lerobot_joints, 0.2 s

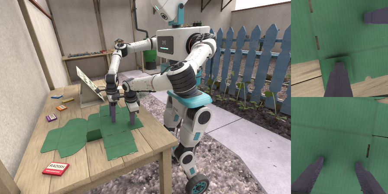R joints 87 8 -117 74 -93 61 -111, 521 -30 16, 14 0 -99, 0 -100 0, 75. L joints 74 38 -98 103 -102 64 -114, 420 100 23, 0 -21 -98, -1 -98 21, 0. Torso joints 384. Base. Camera 572 837 510, -29 -87 -40, -93 35 -8
{"right_j1.pos": 87.1, "right_j2.pos": 7.8, "right_j3.pos": -116.5, "right_j4.pos": 73.8, "right_j5.pos": -93.0, "right_j6.pos": 60.5, "right_j7.pos": -110.5, "right_grip.pos": 59, "left_j1.pos": 74.1, "left_j2.pos": 37.7, "left_j3.pos": -98.3, "left_j4.pos": 102.8, "left_j5.pos": -101.8, "left_j6.pos": 64.5, "left_j7.pos": -114.1, "left_grip.pos": 0, "t1.pos": 383.6, "forward.pos": 0.0, "left.pos": 0.0, "turn_left.pos": 0.0}

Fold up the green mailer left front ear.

{"right_j1.pos": 89.1, "right_j2.pos": 9.2, "right_j3.pos": -116.4, "right_j4.pos": 76.4, "right_j5.pos": -93.0, "right_j6.pos": 61.7, "right_j7.pos": -109.7, "right_grip.pos": 57, "left_j1.pos": 77.9, "left_j2.pos": 38.9, "left_j3.pos": -97.3, "left_j4.pos": 105.4, "left_j5.pos": -99.8, "left_j6.pos": 69.6, "left_j7.pos": -113.0, "left_grip.pos": 0, "t1.pos": 382.5, "forward.pos": 0.1, "left.pos": 0.1, "turn_left.pos": 0.0}
